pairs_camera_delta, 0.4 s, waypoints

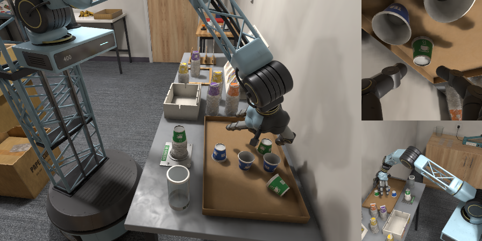R 288 50 723, 33 48 81, -77 -36 53, 51, tips 0 -38 176, 30 125 157, 0 36 178, -30 122 159. Base. Camera 1387, -2 -82 -58

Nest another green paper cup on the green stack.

position x=+2 y=+22 z=+20 grip=-5 thumb thumb_x=+0 thumb_y=+4 thumb_z=-1 index index_x=+0 index_y=+0 index_z=+0 middle middle_x=+0 middle_y=-2 middle_z=+0 ring ring_x=+0 ring_y=+3 ring_z=-2 | base forward=+0 left=+0 turn_left=+0.0
